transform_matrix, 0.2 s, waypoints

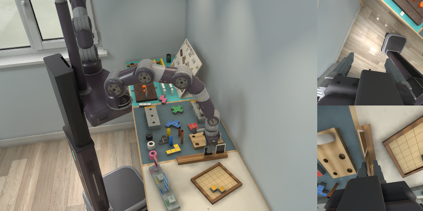R 412 -483 874, -1 1 -100, -41 -91 -1, 21. L 174 528 1133, 0 0 -100, 0 -100 0, 94. Base. Camera -338 -1222 1978, 41 68 -61, 84 -54 -4
right matrix: 0.914 -0.406 -0.007 0.412 -0.406 -0.914 0.009 -0.483 -0.009 -0.005 -1.000 0.874; gripper: 0.021
left matrix: 1.000 0.000 -0.002 0.174 0.000 -1.000 -0.001 0.528 -0.002 0.001 -1.000 1.133; gripper: 0.094
base: 0.000 0.000 0.000

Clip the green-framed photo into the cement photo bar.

right matrix: 0.914 -0.405 -0.004 0.412 -0.405 -0.914 0.004 -0.483 -0.005 -0.002 -1.000 0.871; gripper: 0.016
left matrix: 1.000 0.000 -0.001 0.174 0.000 -1.000 -0.001 0.528 -0.001 0.001 -1.000 1.133
